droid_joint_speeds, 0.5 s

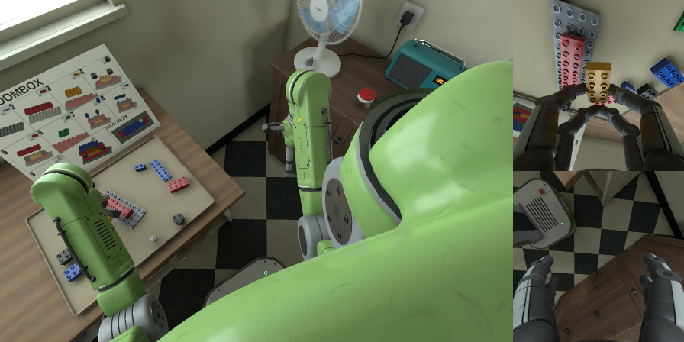R joints 27 -40 75 84 109 162 108, 360 -331 917, 3 1 -100, 89 -45 2, 126, tips 18 -74 147, 18 74 147, -18 74 147, -18 -74 147. L joints -3 -5 26 100 114 133 80, 509 250 882, 27 28 -92, -69 73 2, 25, tips 18 19 146, 18 -22 146, -18 -4 146, -18 5 146. Torso joints 711. Base. Camera 86 -35 1538, 39 -25 -89, -54 -84 0

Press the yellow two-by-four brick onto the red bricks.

[0.00, 0.00, 0.00, 0.00, 0.00, 0.00, 0.00, 0.00, 0.000, 0.000, 0.000, 0.000, 0.000, 0.000, 0.000, 0.000, 0.000, 0.000, 0.000, 0.000, -0.06, 0.20, -0.11, -0.19, 0.30, -0.27, -0.13, 0.92, 0.000, 0.000, 0.000, 0.000, 0.000, 0.000, 0.000, 0.000, 0.000, 0.000, 0.000, 0.000, 0.000, 0.000, 0.000, 0.000]
